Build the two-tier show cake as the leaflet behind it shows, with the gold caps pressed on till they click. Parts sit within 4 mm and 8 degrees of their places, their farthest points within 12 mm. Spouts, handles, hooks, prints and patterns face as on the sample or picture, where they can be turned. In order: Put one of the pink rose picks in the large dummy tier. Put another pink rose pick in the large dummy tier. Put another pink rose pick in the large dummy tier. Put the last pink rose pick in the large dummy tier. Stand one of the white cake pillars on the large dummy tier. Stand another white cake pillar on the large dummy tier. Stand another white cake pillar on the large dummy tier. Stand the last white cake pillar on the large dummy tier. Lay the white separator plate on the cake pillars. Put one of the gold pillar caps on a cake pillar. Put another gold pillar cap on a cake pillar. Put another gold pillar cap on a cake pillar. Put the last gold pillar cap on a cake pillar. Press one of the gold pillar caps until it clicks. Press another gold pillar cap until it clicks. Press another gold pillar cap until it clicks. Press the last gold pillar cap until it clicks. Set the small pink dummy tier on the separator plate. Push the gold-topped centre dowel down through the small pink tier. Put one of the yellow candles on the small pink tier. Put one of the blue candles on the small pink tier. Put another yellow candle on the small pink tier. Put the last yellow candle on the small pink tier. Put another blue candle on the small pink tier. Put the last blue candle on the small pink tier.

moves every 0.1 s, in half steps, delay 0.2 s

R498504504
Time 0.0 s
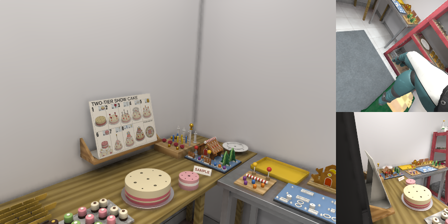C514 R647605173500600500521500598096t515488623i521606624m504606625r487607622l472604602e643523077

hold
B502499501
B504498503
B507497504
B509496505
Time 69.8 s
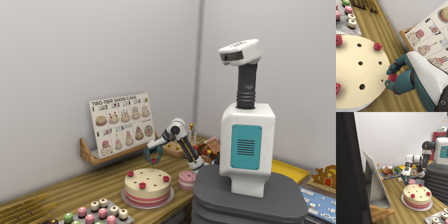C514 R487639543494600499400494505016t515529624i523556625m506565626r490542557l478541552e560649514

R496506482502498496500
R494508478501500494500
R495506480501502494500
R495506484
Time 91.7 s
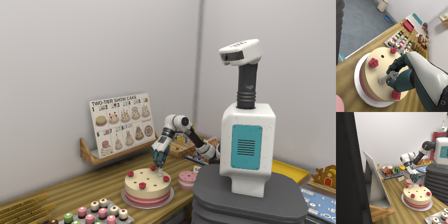C514 R497637531495600495446493416007t514535624i524557625m506558625r490543556l478542551e573638554

Rt500495500i500505500m500505500
Rt500490500i500511500m500510500r500500503l500498504
Rt501493500i500509500m500509500r500499504l500499503
Ri500506500m500505500r500498507l501498506
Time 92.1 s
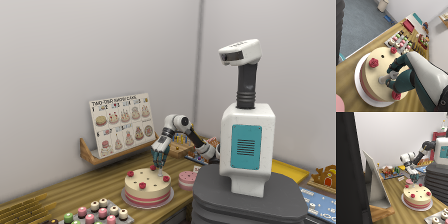C514 R497638531495600495446494416019t514529625i524563625m506564626r490543556l478541551e572639553

Ri500501500l500500503
R496490493t500494500i500506500m500505500r500500504l500500503
R496466493r500500502l500500502
R494444499500504500500r500500502
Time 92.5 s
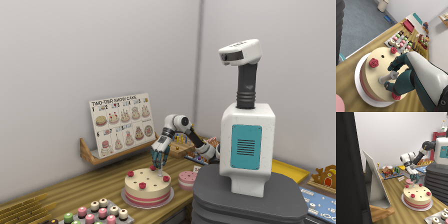C514 R497637531495600495446494416030t515524624i524569625m506570626r490541563l478540557e572638554

R493428507500510496500
R487436524498520489500l501500501
R482456544498530485500r500499501
R483482560497536483500
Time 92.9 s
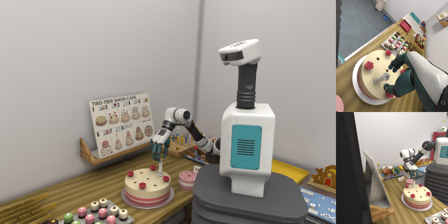C514 R497626533497600496443494418040t515519624i524575625m506574626r490541565l478540558e569633560

R485494568498538482500l500499501
R486498569498540482500
R488500568498540482500
R492502571499540484500
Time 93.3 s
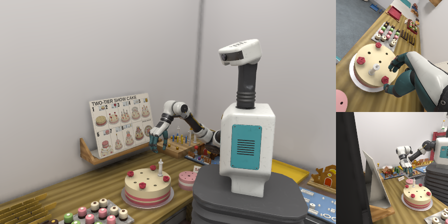C514 R494622547508599493423501436040t515519624i524575625m506574626r490540566l479539559e571620573

R495502571499540484500
R496504573501540486500
R497506572501540486500
R498506574501540486500
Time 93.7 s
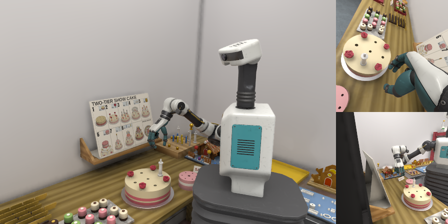C514 R494622561516598489409510459040t515519624i524575625m506574626r490540566l478539560e575612579

R500506573501540486500
R503506573502540487500
R506506574502542487500
R509506572503542489500
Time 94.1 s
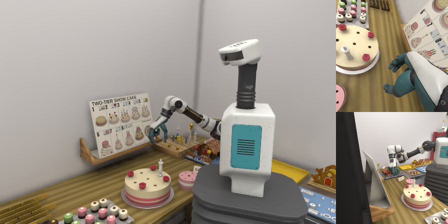C514 R494623574521597484403517480040t515519624i524575625m506574626r490540566l478539560e578608582

R509506572503542489500
R512506573503540489500
R513506574503540489500
R516506572505540490500
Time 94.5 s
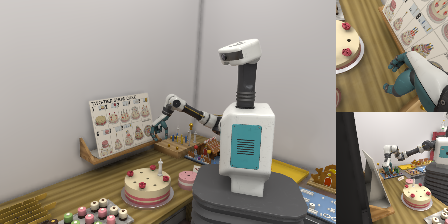C514 R496624590523595479404526511040t515519624i524575625m506574626r490540566l478539560e581602585

R519506573506542491500
R521506572506542491500
R521506572505542492500
R522508571506542494500
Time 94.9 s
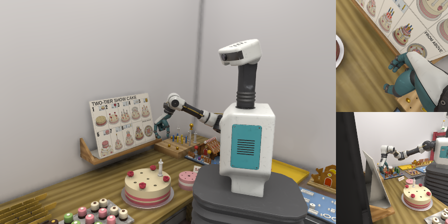C514 R498625605522594475412531537040t515519624i524575625m506574626r490540566l478539560e582600586

R527508570509542495500
R532506572510542494500
R534504571509542495500
R533506569509542495500
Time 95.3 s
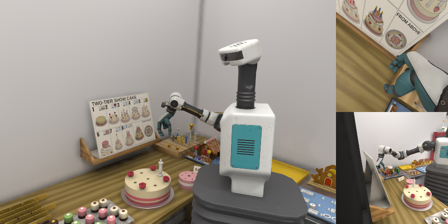C514 R502626619519594473427532561040t515519624i524575625m506574626r490540566l478539560e583598586

R537506569510542496500
R539506567511542495500
R544504567512542497500
R544506564512542497500
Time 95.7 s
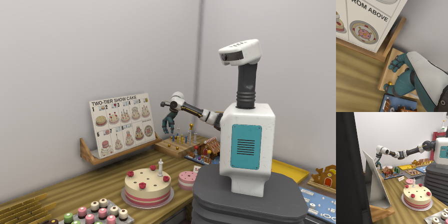C514 R508628633515595474447530580040t515519624i524575625m506574626r490540566l478539560e583597587

R547506565512540497500
R550504563515540498500
R551504560515540498500
R556504560518542498500
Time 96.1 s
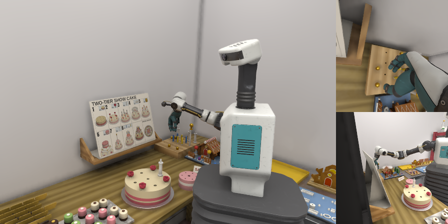C514 R515629647510597478471524593040t515519624i524575625m506574626r490540566l478539560e583597587

R557504559516542499500
R559504558519540500500
R562504556519540500500
R566504553519540500500
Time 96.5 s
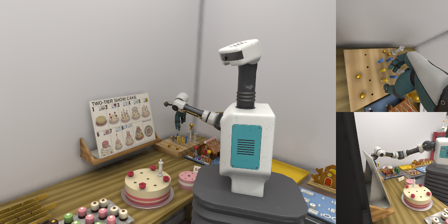C514 R523630658506599485494516599040t515519624i524575625m506574626r490540566l478539560e583597587

R568504550519540500500
R569504547522538501500
R570506541522536501500
R565508533519532500500
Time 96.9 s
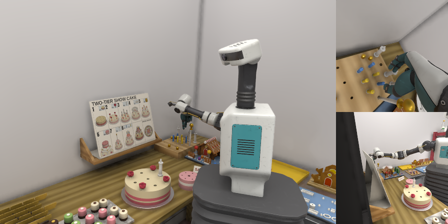C514 R533631670503600495519504598040t515519624i524575625m506574626r490540566l478539560e583598587

R551516518514524501500
R534516505
R520510495504506500500
R514500492
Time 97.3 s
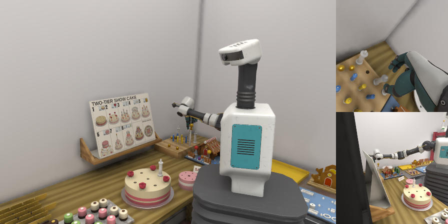C514 R543634678503600505538494592040t515519624i524575625m506574626r490540566l478539560e584598586

hold
R510496489501500502500
R510496489
hold
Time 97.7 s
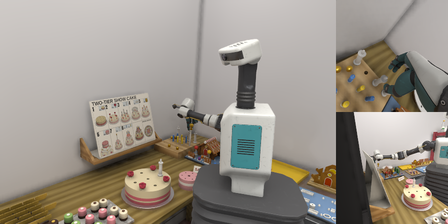C514 R543635679504600506539493592040t515519624i524575625m506574626r490540566l478539560e584599586

R510502489t500505500i500495500m500494500
R508528490
R508554490t500505500i500495500m500494500
R508560490t500505500i500495500m500494500
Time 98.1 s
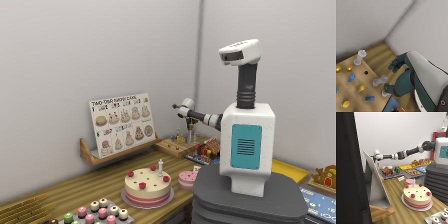C514 R543635679503600506538493592036t515521624i524572625m506571626r490540566l478539560e584599586

R509544492t500504500i500495500m500494500
R511522491t500504500i500495500m500494500
Rt500505500i500495500m500494500
Rt500505500i500495500m500494500
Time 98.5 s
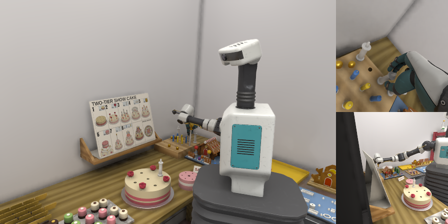C514 R543646679503600506538493592022t515527625i524565625m506563626r490540566l478539560e582604584

Rt500505500i500495500m500494500
Rt500505500i500495500m500494500
Rt500505500i500495500m500494499
Rt500500499i500494500m500499499
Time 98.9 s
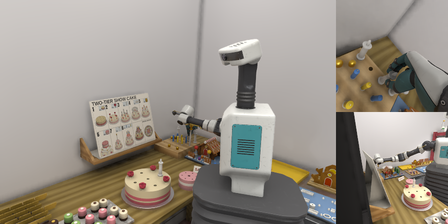C514 R543646679503600506538493592011t515532625i524560626m506557626r490540566l478539560e582604584

R508496490t500506498i499498499m500496498
Rt501516495i499495497m499493496r500501498l501501498
Rt502520494i498494497m499491496r500500497
Rl501500497
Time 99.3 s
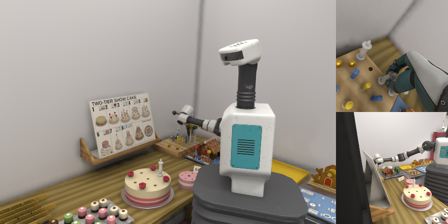C514 R543646679503600506538493592009t515532624i524558625m507555626r490540566l479539559e582605584

Rt501516494i498491497r500500497l501500497
Rt501515495r500500497
R511492491r500500497l500500498
Rr500500497l500500498
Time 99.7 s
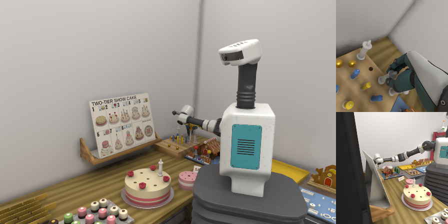C514 R543646679503600506538493592007t516535624i524559626m506554625r490540562l479540556e582605584

hold
Rt500515495r500501497l500501498
hold
hold
R510478489m500493497r499501498l500501498
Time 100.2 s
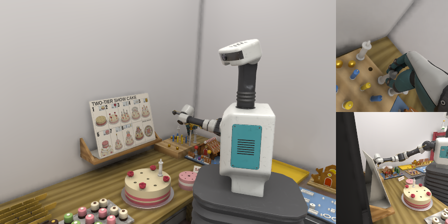C514 R543646679503600506538493592007t516535624i524559626m506554625r490540558l479540553e582604584

R510460489
R510442489
R508438490499500503500r500502499
R502424487493490504500
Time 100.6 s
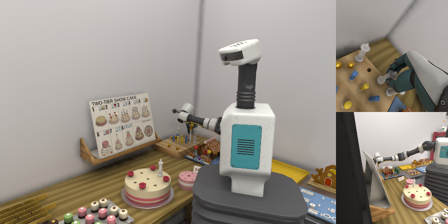C514 R544642679504600506538493592007t516535624i524559626m506554626r490541556l478541551e583603585

R494414483485478507500
R476412472481470507500
R461424460477466509500
R445442449477464509500
